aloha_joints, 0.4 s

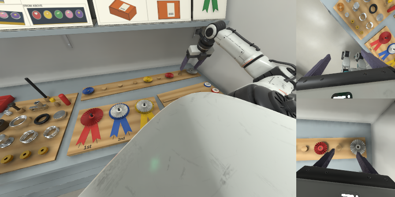R joints 117 114 -96 94 72 -87 21, 288 -724 76, 30 -27 -92, -69 -73 -1, 91. L joints 132 44 -99 103 -55 103 -102, 381 198 248, 0 0 -100, 30 -95 0, 128. Torso joints 285. Base. Head -52 46. Camera 120 -63 415, 43 -55 -72, -78 -62 0
[2.309, 0.773, -1.723, 1.802, -0.966, 1.802, -1.773, 1.00, 2.044, 1.994, -1.680, 1.638, 1.252, -1.517, 0.362, 0.71, 0.285, 0.000, 0.000, 0.000, -0.902, 0.801]

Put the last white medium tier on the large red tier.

[2.309, 0.773, -1.724, 1.800, -0.966, 1.804, -1.774, 1.00, 2.033, 1.906, -1.705, 1.285, 1.327, -1.399, 0.021, 0.71, 0.284, 0.000, 0.000, 0.000, -0.901, 0.800]
